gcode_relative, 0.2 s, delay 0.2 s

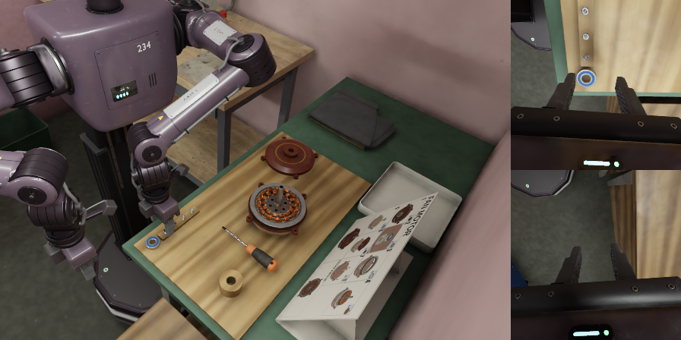R 360 -310 173, 0 0 -100, 100 0 0, 39. L 328 -96 99, 0 1 -100, 100 3 0, 55. Base. Camera 865 -371 924, -45 53 -72, 70 71 8

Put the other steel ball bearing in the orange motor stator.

T2 G91 G1 X-3.7 Y-5.8 Z-4.2 A0.0 B-0.3 C-1.4 S54.7
